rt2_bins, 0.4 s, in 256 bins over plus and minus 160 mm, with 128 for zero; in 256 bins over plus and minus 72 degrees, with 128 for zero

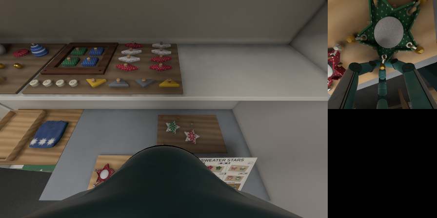R 90 260 33, -1 0 -100, -83 -56 0, 14, tips 0 -15 152, 13 7 152, -13 8 152. Base. Camera 101 1 877, 56 0 -83, 1 -100 0

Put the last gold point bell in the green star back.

0 128 128 128 128 128 128 226 128 124 130 131 131 130 125 132 130 128 128 128
